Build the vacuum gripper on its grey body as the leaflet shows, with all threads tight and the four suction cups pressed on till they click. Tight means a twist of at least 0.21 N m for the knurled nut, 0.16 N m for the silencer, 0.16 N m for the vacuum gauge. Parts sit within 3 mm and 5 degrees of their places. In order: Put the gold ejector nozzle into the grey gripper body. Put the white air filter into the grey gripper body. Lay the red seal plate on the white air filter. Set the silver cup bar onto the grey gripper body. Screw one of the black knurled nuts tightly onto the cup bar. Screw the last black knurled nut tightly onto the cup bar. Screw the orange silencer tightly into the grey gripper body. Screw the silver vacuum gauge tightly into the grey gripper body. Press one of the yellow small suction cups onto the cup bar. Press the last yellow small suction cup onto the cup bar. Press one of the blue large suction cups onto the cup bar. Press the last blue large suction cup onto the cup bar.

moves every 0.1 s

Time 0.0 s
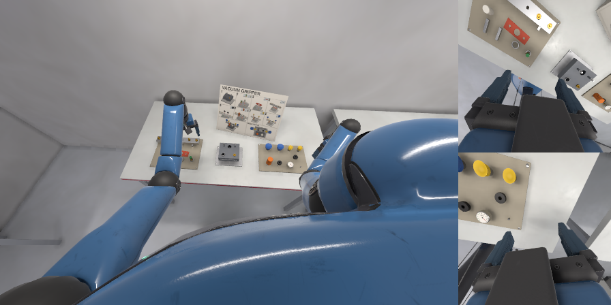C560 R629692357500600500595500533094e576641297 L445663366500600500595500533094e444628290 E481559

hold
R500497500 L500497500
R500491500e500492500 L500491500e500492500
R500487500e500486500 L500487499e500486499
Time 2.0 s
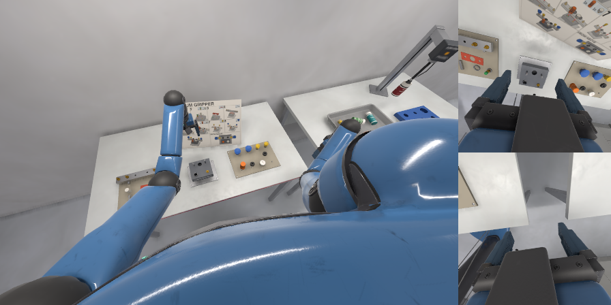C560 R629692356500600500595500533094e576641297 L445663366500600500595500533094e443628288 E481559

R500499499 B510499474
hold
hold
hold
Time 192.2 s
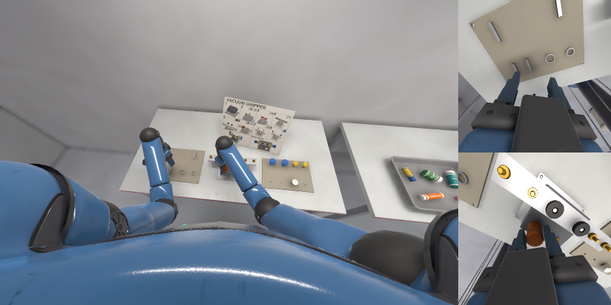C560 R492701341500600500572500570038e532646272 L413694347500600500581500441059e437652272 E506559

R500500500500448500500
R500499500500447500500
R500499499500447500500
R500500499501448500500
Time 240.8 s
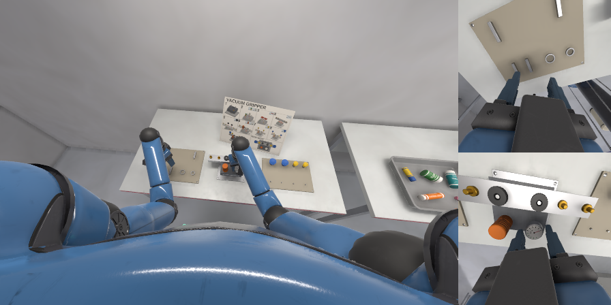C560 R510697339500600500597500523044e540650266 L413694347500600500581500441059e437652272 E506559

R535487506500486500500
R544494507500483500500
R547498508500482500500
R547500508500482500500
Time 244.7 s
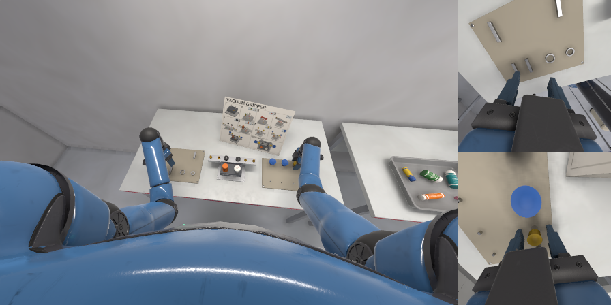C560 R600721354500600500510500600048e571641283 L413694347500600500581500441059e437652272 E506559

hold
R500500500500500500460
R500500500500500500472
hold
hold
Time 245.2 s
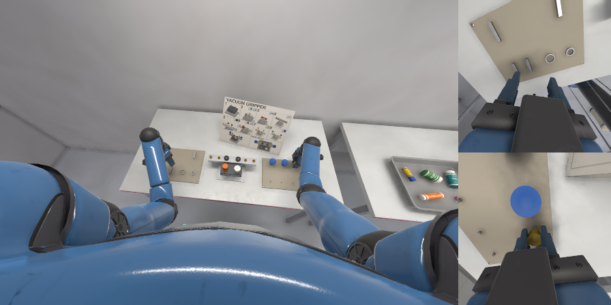C560 R600721354500600500510500600026e571641283 L413694347500600500581500441059e437652272 E506559

hold
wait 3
R500489499
R499476500
R496465500
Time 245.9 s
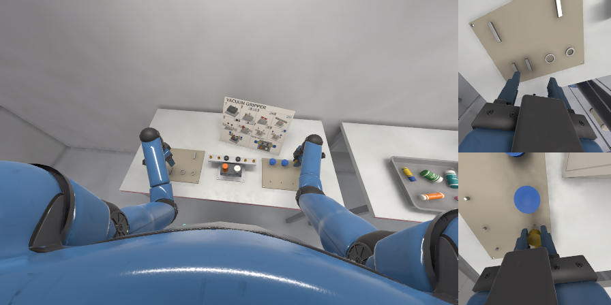C560 R600714354500600500510500599026e570642281 L413694347500600500581500441059e437652272 E506559

R489459500
R472467499
R456478500
R448485501
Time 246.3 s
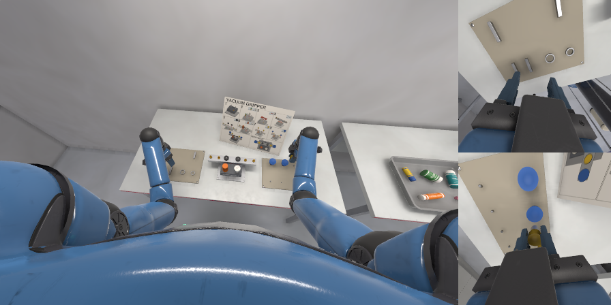C560 R586701355500600501510499599026e565645278 L413694347500600500581500441059e437652272 E506559

R447486501
R448487501
R448487501
R448487500
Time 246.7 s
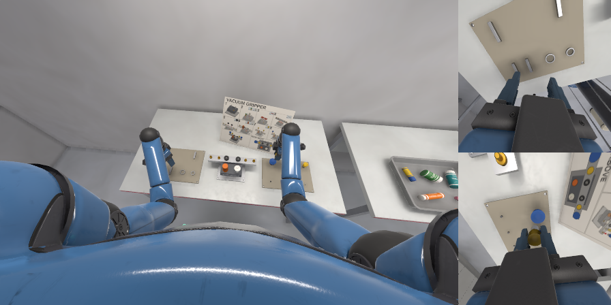C560 R563695355501600500510500599026e557647276 L413694347500600500581500441059e437652272 E506559

R448487500
R447489501
R446491501
R447495501
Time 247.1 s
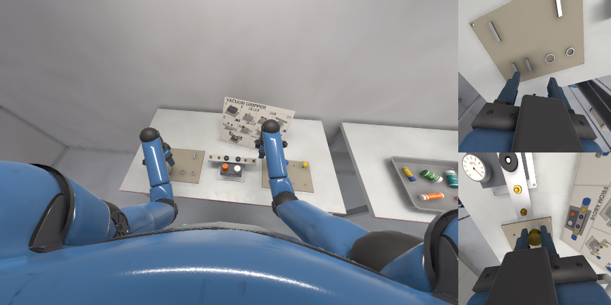C560 R540690355500600500510500599026e549646277 L413694347500600500581500441059e437652272 E506559

R447498501
R447499501
R446500501
R446500501
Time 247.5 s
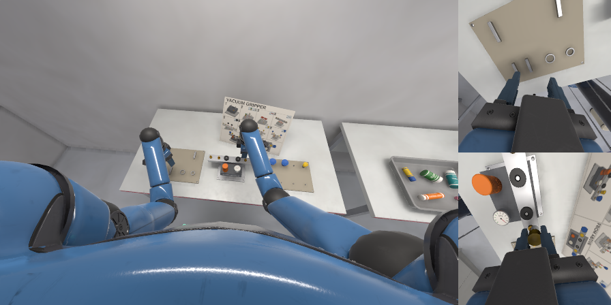C560 R516690356500600500510500599026e540644280 L413694347500600500581500441059e437652272 E506559

R446499501
R447499501
R448500500
R455500500
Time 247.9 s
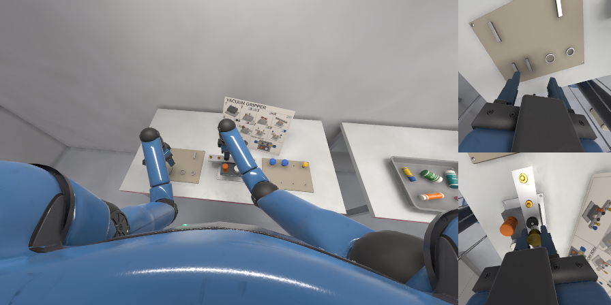C560 R493691356500600500510500600026e530639284 L413694347500600500581500441059e438652272 E506559

R463499500
R475500501
R486500500
R494500500
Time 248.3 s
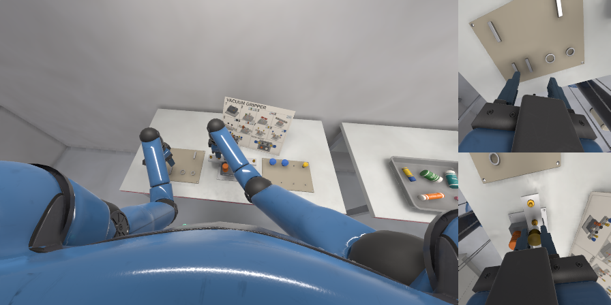C560 R483691356500600500510500599026e524635287 L413694347500600500581500441059e438652272 E506559

hold
R500500500
hold
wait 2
R500504500
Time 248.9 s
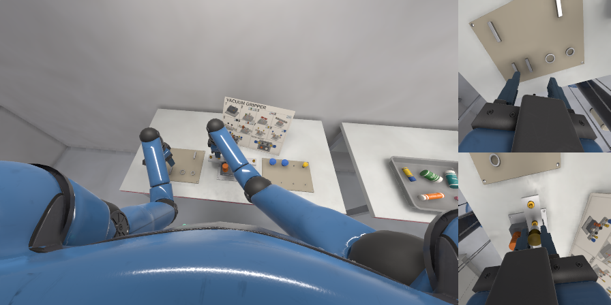C560 R483691357500600500510500600026e523635287 L413694347500600500581500441059e438652272 E506559

R501509500
R501510500
R500508500
R500507499
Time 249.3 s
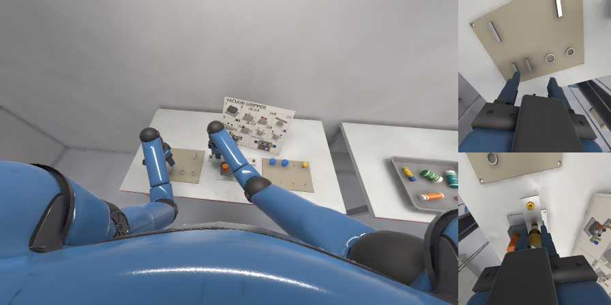C560 R483695357500600500510500600026e523634287 L413694347500600500581500441059e437652272 E506559

R500507500
hold
R500501500
hold
hold
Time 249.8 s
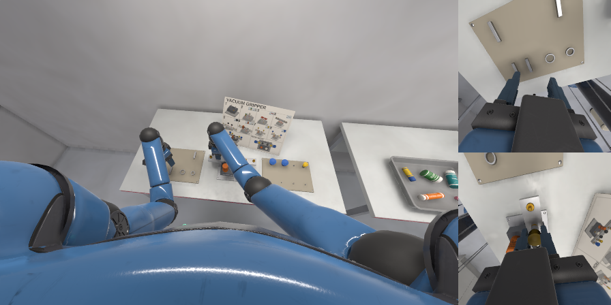C560 R483696357500600500510500600026e523634288 L413694347500600500581500441059e437652272 E506559

R500504499
R500506499
R500509499
R500511499
R500512499
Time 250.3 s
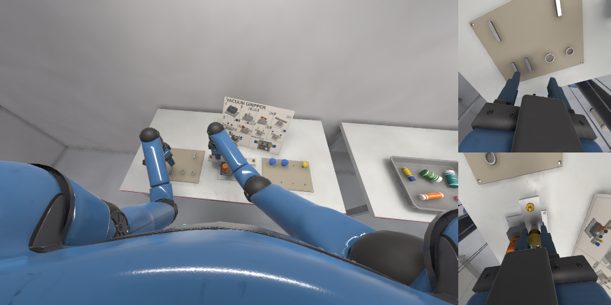C560 R482696358500600501510499599026e523634289 L413694347500600500581500441059e437652273 E506559

hold
hold
hold
R500507499
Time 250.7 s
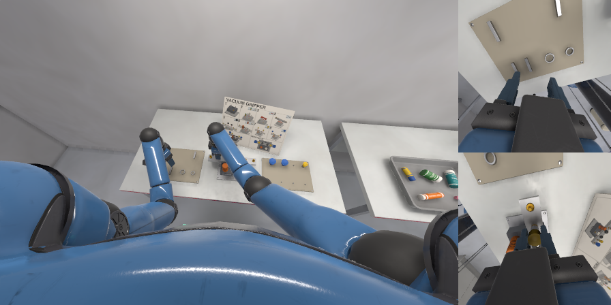C560 R482697358500600500510500599026e523634289 L413694347500600500581500441059e437652273 E506559

R500503499
R500500499
R500497499
hold
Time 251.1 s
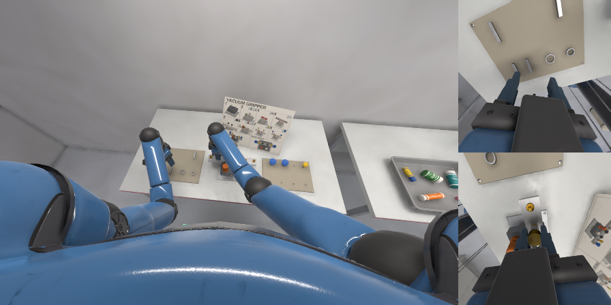C560 R483696356500600500510500599026e523635287 L413694346500600500581500441059e438652272 E506559

hold
R500497500500500500523
hold
hold
hold
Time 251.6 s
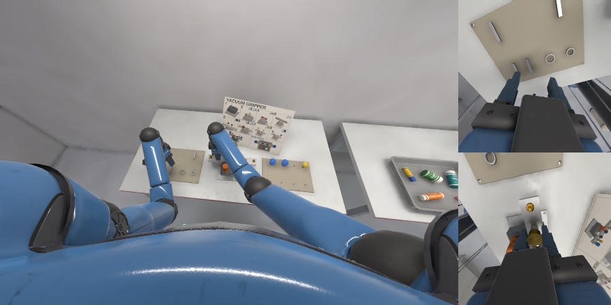C560 R483696357500600500510500599037e523634287 L413694347500600500581500441059e438652272 E506559

hold
R500500499
R500499499
R500490499
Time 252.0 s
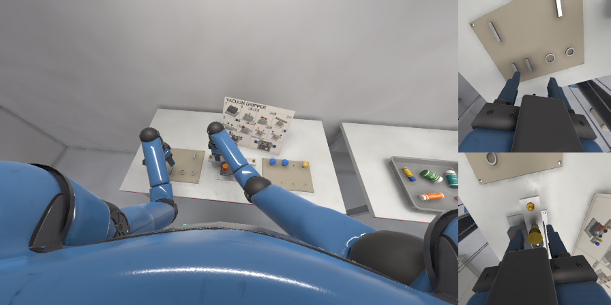C560 R483695356500600500510500599049e523635287 L413694347500600500581500441059e437652272 E506559

R503480500
R517478500
R533483499
R545492498
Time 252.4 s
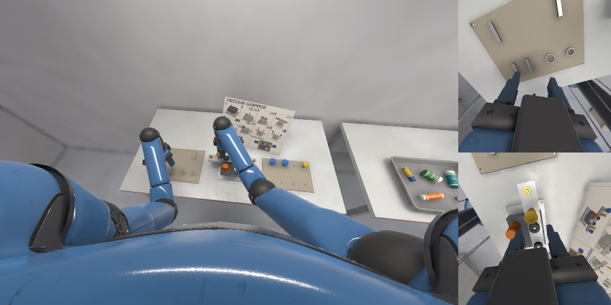C560 R493687356500600500510500599049e527637286 L414694347500600500581500441059e438652272 E506559

R551501498
R553506498
R553507499
R552507498
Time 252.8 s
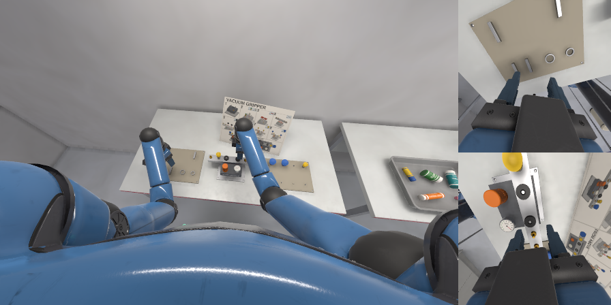C560 R516689356499600500510500599049e538643281 L413694347500600500581500441059e437652272 E506559

R551507498
R552507498
R552507499
R552508499
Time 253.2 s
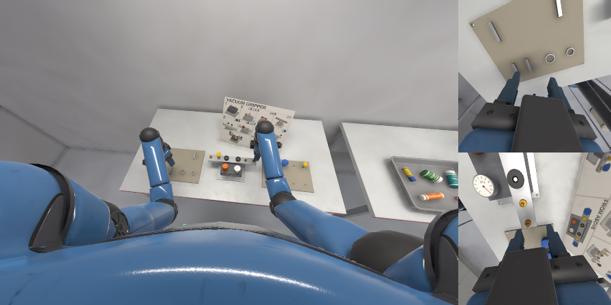C560 R536692355500600500510500599049e547646277 L413694347500600500581500441059e438652272 E506559

R552508499
R552509498
R552510498
R551511498
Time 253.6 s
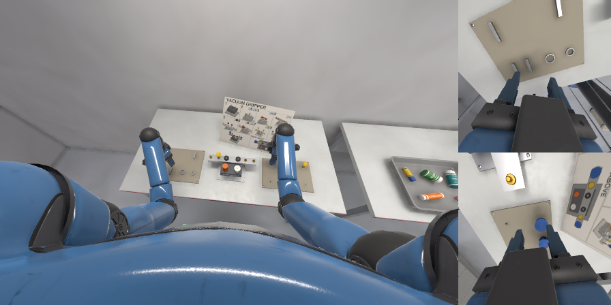C560 R562697354499600500510500599049e555647275 L413694347500600500581500441059e437652272 E506559

R551511498
R551511499
R551510499
R551511499
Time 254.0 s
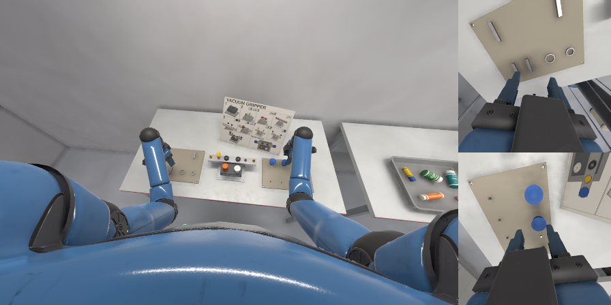C560 R584702354499600500510500599049e562646276 L413694347500600500581500441059e437652272 E506559

R551511499
R551510498
R549510498
R543509499
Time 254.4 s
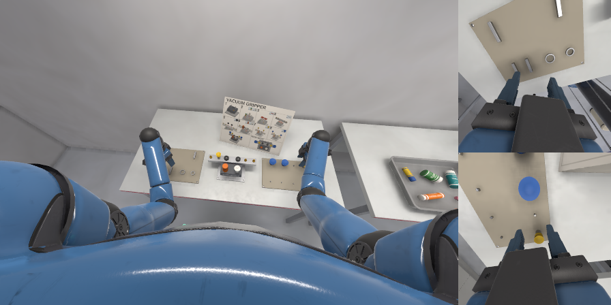C560 R606707353499600500510500599049e571642280 L413694347500600500581500441059e437652272 E506559

R535507499
R523504500
R513502500
R506501500
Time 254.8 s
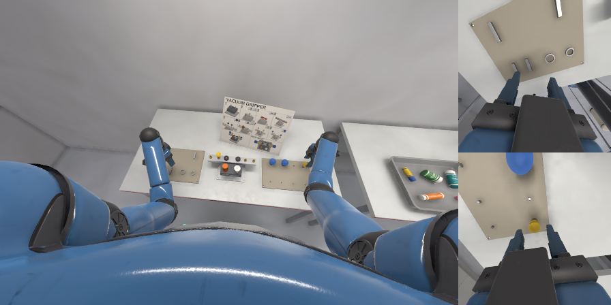C560 R615709353500600500510500599049e577639283 L413694347500600500581500441059e437652272 E506559

hold
hold
hold
hold
R500508500
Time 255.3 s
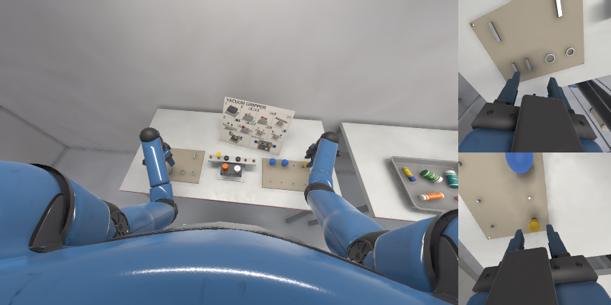C560 R615709353500600500510500599049e577639283 L413694347500600500581500441059e437652272 E506559

R500517499
R500522499
R500522500
R500516500
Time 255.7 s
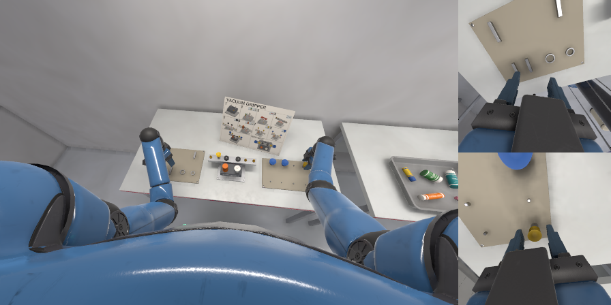C560 R615718353500600500510500599049e578637285 L413694347500600500581500441059e437652272 E506559

R500510500
R500505500
hold
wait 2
R500500500
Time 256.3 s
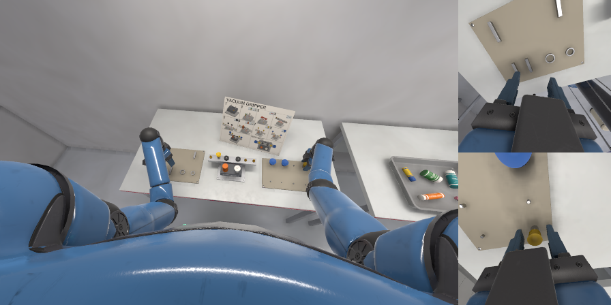C560 R615720353500600500510500599049e579637286 L413694347500600500581500441059e437652272 E506559

hold
R500500500
hold
R500500499500500500460
R500500499500500500460
R500500500500500500460
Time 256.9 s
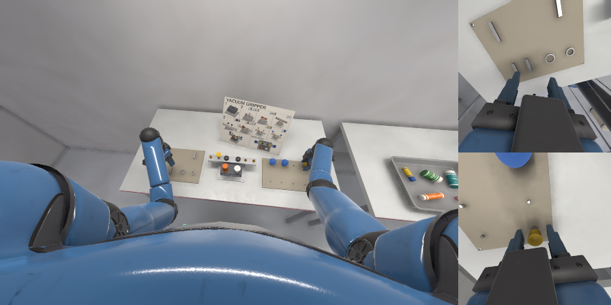C560 R615721353500600500510500599049e579637286 L413694347500600500581500441059e437652272 E506559

hold
R500499500500500500460
R500499500500500500469
hold
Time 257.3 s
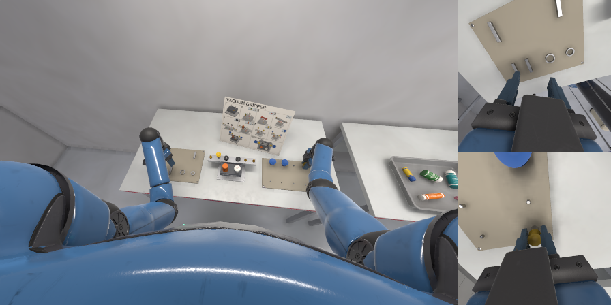C560 R615721353500600500510500599026e579637286 L413694347500600500581500441059e437652272 E506559

hold
hold
hold
R500489499
R499477499
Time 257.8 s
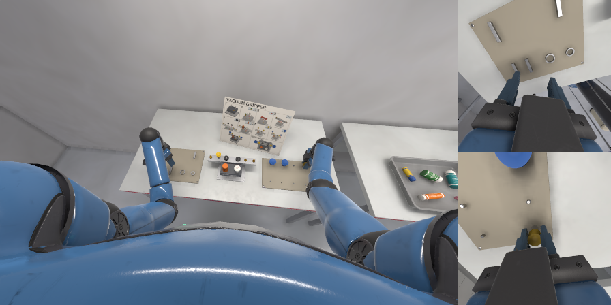C560 R615719353500600500510500599026e578637285 L413694347500600500581500441059e437652272 E506559

R495466500
R488460500
R472468500
R456481499
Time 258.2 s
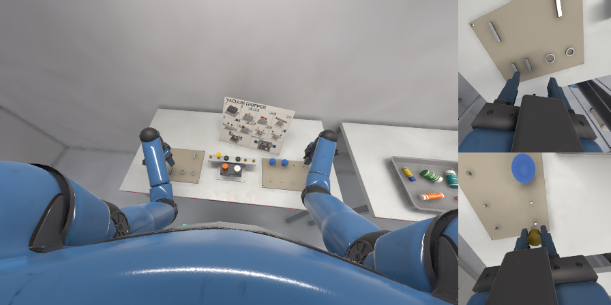C560 R609704353500600501510499599026e574641281 L413694347500600500581500441059e437652272 E506559

R448488499
R446489500
R446490500
R447490499
